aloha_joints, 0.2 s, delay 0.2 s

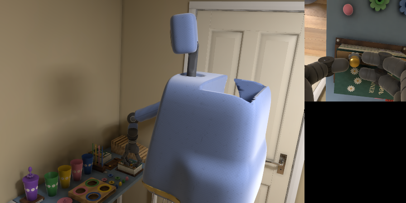R joints 66 62 -94 99 -66 -15 119, 644 -475 66, -1 1 -100, 100 8 -1, 18, tips 0 -22 159, 15 20 161, -15 18 159. Torso joints 922. Base. Camera -346 992 1034, 48 -84 -26, -86 -51 6
[1.146, 1.085, -1.643, 1.723, -1.153, -0.255, 2.078, 0.12, 0.000, -0.022, 0.159, 0.015, 0.020, 0.161, -0.015, 0.018, 0.159, 0.922, 0.000, 0.000, 0.000]

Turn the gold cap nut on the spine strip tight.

[1.209, 1.073, -1.730, 1.720, -1.122, -0.236, 1.322, 0.12, 0.000, -0.021, 0.159, 0.015, 0.020, 0.161, -0.015, 0.019, 0.161, 0.922, 0.000, 0.000, 0.000]
